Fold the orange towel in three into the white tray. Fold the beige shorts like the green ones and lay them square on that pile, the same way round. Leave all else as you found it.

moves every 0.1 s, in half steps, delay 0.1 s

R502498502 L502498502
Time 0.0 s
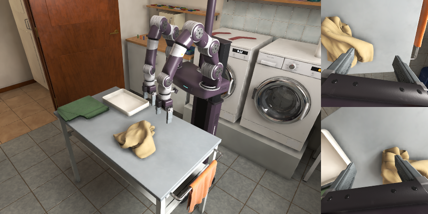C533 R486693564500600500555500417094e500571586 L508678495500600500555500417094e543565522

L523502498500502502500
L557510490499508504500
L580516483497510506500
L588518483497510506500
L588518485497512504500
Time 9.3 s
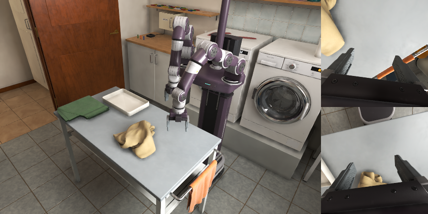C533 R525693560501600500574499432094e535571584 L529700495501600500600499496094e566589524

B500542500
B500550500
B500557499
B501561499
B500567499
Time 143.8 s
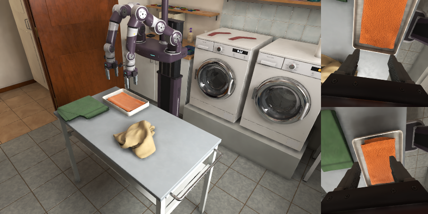C533 R409684641500600500566500575070e429568672 L450685605500600500566500575070e470561616

L502498500
hold
R500498500 L502498498500500500503
R493498493500512500500 L506498487500508500500
R482496485500524500504 L509494469500516500500
R477494478500532500500 L513492462500522500500
R477494478500532500504 L515494460500522500503
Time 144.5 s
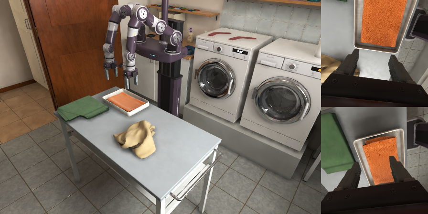C533 R407684639500600500572500569072e428569671 L451684601500600500570500571073e471561614

R477494478500532500500 L513494460500522500500
R477494478500534500500 L513492460500522500500
R477496478500532502500 L515492462500522500500
R475494479500532502504 L513492462500520500504
R475494479498532500500 L513494462500520500500
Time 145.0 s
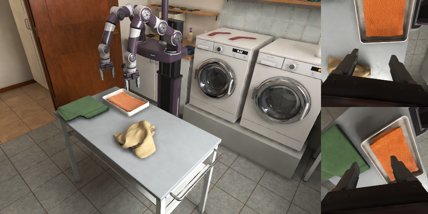C533 R401683633500600500589499545076e425571668 L454682590500600500583500555076e476561608

R477494478498534500500 L513492460500522500500
R477496478500532500500 L515492462498522500500
R477494478500532502504 L513492462498522500504
R477494480500532502500 L513494462500522500500
R477494480500532500500 L513494460500522500500
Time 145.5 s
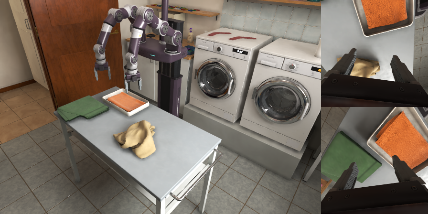C533 R394682627500600500599500516084e422574666 L457681580500600500593500538084e480562603

R475494477500532500500 L513492460500520500500
R475494477500532502504 L513492460498520500504
R475494477498532502500 L513492462498522500500
R477496480498532500500 L513492462500522500500
R477494480500532500500 L513492460500522500500
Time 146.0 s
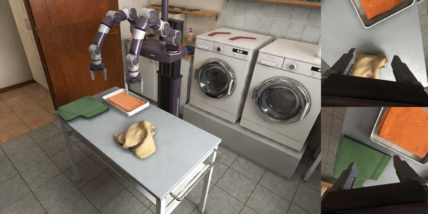C533 R387681621500600500599500487088e418577663 L460679569500600500598500519088e484563598

R475494477500532500504 L513494462500522500504
R475494477500532502500 L513492462500522500500
R477494480500532502500 L513492460500522500500
R477494480498532500500 L513492460498520500500
R477494480498532500500 L512492464498520500500
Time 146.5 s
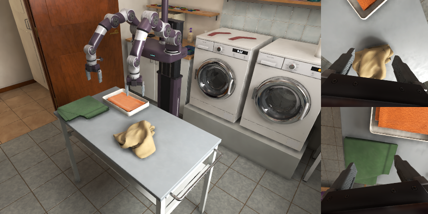C533 R381680615500600501591500458092e415582660 L463678558500600501600500499092e487566594

R484496487500520500500 L508494477498514500500
R494498497500508502500
hold
hold
hold
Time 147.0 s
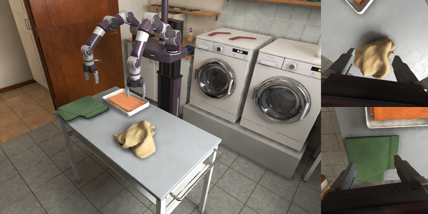C533 R377680612500600500583500445092e413585659 L464677552500600500599500489092e489567592

hold
B500502500
B502508500
B505516500
B508526501
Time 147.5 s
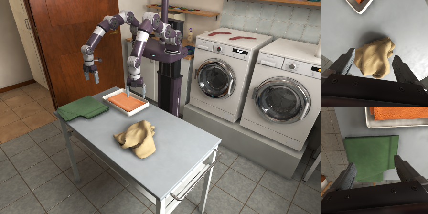C533 R378680612500600500583500445092e414585658 L465677552501600499599499489092e490567591

B510536501
B512544501
L507500497 B514552501
B515558502
B517563502
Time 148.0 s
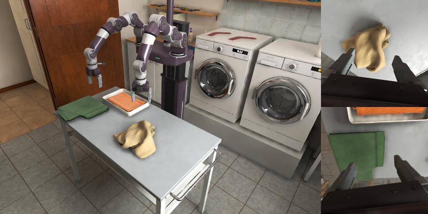C533 R389680594500600500584500445092e425585641 L476677534500600500599500489092e501567574

B518566502
B519569501
B519570501
B518568502
B518569502
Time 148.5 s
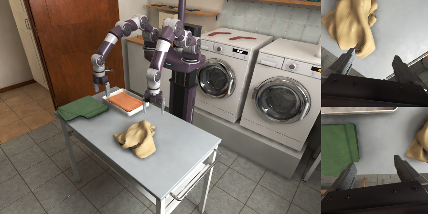C533 R409680563500600500584500446092e445585610 L497677504500600500599500490092e521567544

B517565502
B516559502
L499496506500500500500 B515554501
L497496506 B513546501
B510538501
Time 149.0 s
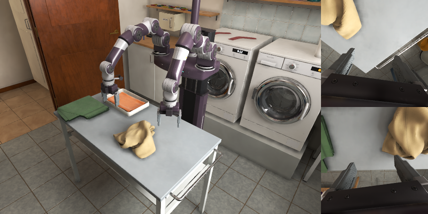C533 R429679534500600500584500446092e464585582 L517677475500600500600500491092e540567516

B508530501
B506521500
B503510500
hold
hold
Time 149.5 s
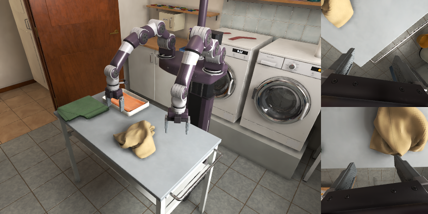C533 R437679522499600500584501446092e472585570 L525677463500600500600500491092e548567504

hold
hold
hold
hold
hold
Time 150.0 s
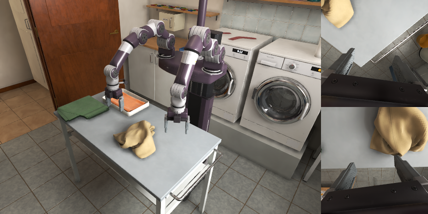C533 R436680522500600500584500446092e472585570 L524677464500600500600500491092e548567504

hold
R501498506 L499498506500502500500
R509502518500496500500 L495504517500514500500
R519506532500492500500e503476507 L489510530500526500500e491502503
R524508539500490500500 L485512538500534500500
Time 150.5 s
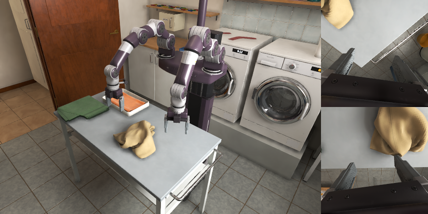C533 R437680523500600500585500447092e472584570 L524678465500600500599500487092e548567504

R523508541500490500500 L485512538500534500496
R521508540500488500500 L485514538500534500500
R521508540500488500500 L485516540500534500500
R523508541500490500500 L485514538500534502500
R524508539500490498500 L485512538500534502496
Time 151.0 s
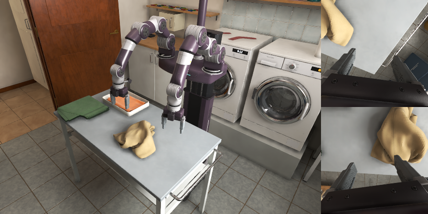C533 R443682533499600499590500456092e474577574 L520682474501600500591499458088e543567507

R524506539502490498500 L486512536500534500500
R522508538502490500500 L487514538500534500500
R522508538500490500500 L485514538500534500500
R524508539500490500500 L485512538502534500496
R523508541500490500500 L485514538502534500500
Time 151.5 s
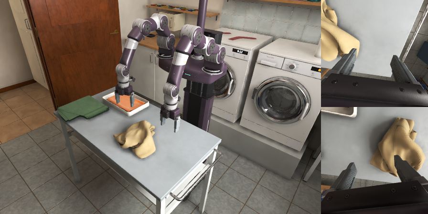C533 R449685543500600500593500464092e476574578 L516686484500600499573499432084e539567510

R523508541500490500500 L488514536500534500500
R522508538500490498500 L486514536500534502500
R524508539502490498500 L485514538500534502496
R522508538502490500500 L485514538500534500500
R524508539500488500500 L488512536500534500500
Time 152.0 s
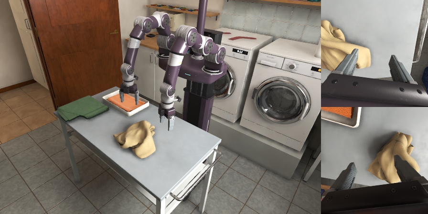C533 R455688552500600500596500473092e478571581 L512690493500600500548500412076e534569514

R524508539500490500500 L488512536500534500500
R524508539500490500500 L485514538502532500496
R522508538500490500500 L486514536502532500500
R522508538500490500500 L486514536500534502500
R524508539500490500500 L487514538500534502500
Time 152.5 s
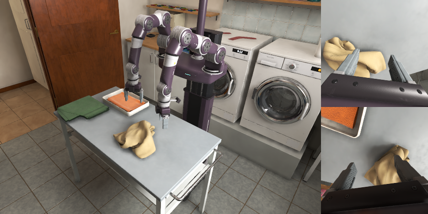C533 R460690562500600499598500483092e479570585 L508694503500600500520500402072e528571519

R522506536500490500500 L488514534500532500500
R514504525 L492508523500520500500
hold
hold
hold
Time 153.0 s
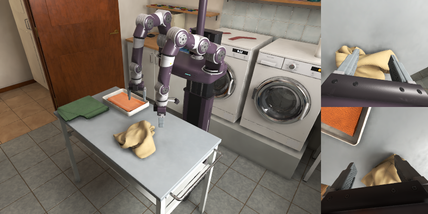C533 R464692569500600499599500489092e480569587 L505697510500600500498500400072e524573522

hold
hold
R515516486500510500496 L519486493503508509500
R527532472500522500489 L535476484505516517500
R535540463500528500500 L547470476505520519500
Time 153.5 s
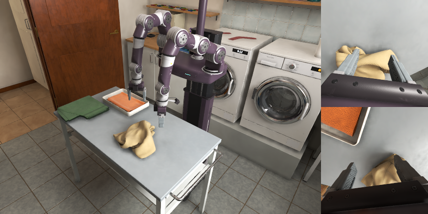C533 R465693568500600500599500486088e480570586 L506696509498600501496500400072e526572521

R535540461500528500494 L547470476505520519500
R535540463500528500500 L544470479504520521500
R532538465498528500493 L544472483504520521500
R532540465498528500500 L544472483503522519500
R532540465498528500494 L544472483505522519500
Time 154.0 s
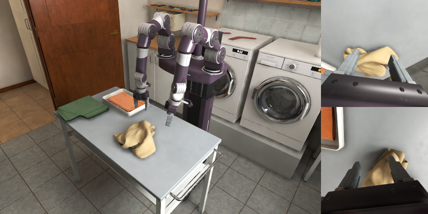C533 R473704558500600500593500462068e484580576 L518688502480598507479502402072e542565514

R531540463498528500500 L544470481505520519500
R531538463498528500493 L544470481505520519500
R532540465498528500500 L544470481505520519500
R530538467498526500500 L542472483505518517500
R520522479498518500500 L526482490502512511500
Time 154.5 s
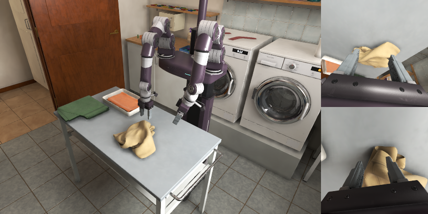C533 R481715548500600500580500440055e489591568 L529681496465593516461501408072e559562508

R507508493 L508492499501504504500
hold
hold
hold
L502500502
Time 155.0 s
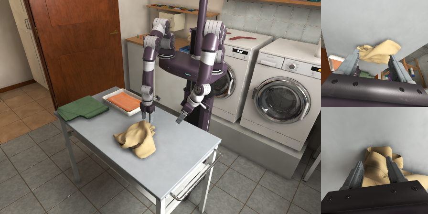C533 R483718545500600500575500434055e491595566 L532678495462590519456500410072e563561507

R500504502
R498516502
R496528501
R494530501
R496530501
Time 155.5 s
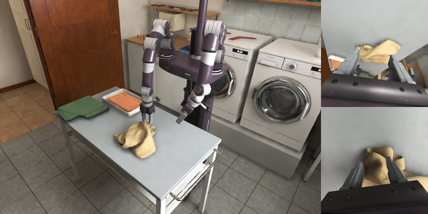C533 R483722545500600500575500434055e490598565 L532679495462591519456500410072e563561507

R496530501
R498522502
R498510502
hold
hold
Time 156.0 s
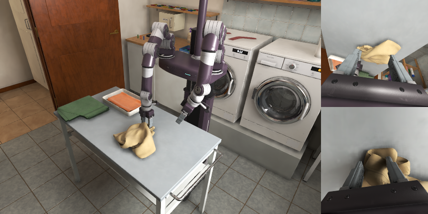C533 R482728545500600500575499434055e489604564 L532679495462591519456500410072e563561507

hold
R502500502500500500490
R500500502500500500490
R500500502500500500490
R499500504500500500497
hold
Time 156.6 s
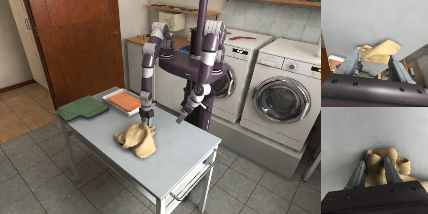C533 R482728545500600500575500434043e489604564 L532679495462591519456500410072e563561507

R502498502500500502497
hold
R500498502500500500500
R500498502500500500490
R500498502
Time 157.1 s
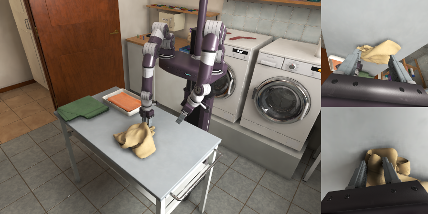C533 R482728545500600500575500434039e489604564 L532679495462591519456500410072e563561507

R500498502500500500490
R499500504500500500490
R499500504500500500494
hold
R500500502500500500493
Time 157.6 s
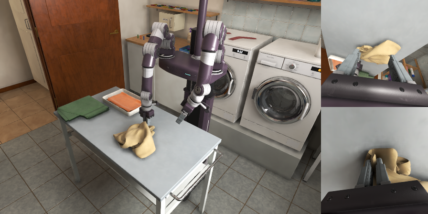C533 R482728545500600500575500434014e489604564 L532679495462591519456500410072e563561507

R502498502500500500493
hold
R500498502
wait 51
R499500504
hold
hold
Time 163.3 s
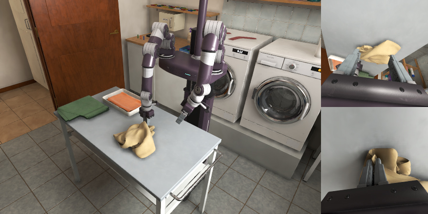C533 R482728545500600500575500434008e489604564 L532679495462591519456500410072e563561507

hold
R500482502
R500466500
R500456498
R500456498
R500452498
